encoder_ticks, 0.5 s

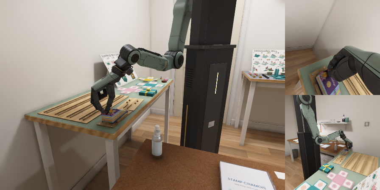R joints -108 9 95 -22 -74 38, -31 543 71, 0 0 -100, 34 94 0, 3, tips 19 44 148, 30 64 150, 8 70 150, -13 52 68. Torso joints 735. Base. Camera -705 721 342, 84 -46 -30, -49 -87 -1
822,2150,3131,1793,1203,2479,3,19,44,148,30,64,150,8,70,150,-13,52,68,735,0,0,2048

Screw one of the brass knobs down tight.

835,2143,3139,1826,1226,2417,8,19,41,149,31,67,150,8,73,150,-13,52,68,735,0,0,2048
